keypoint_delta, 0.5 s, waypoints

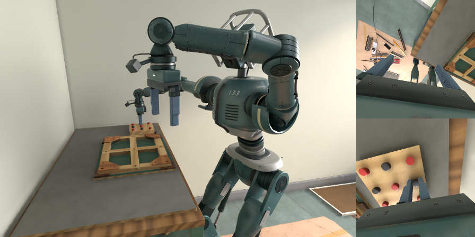R -270 479 1548, 0 100 -1, -22 1 98, 16. L -39 163 593, 0 100 0, -47 0 88, 110. Base. Camera 529, 0 28 96, 100 1 0

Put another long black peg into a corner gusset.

R498464497497501516504501484 B500500500
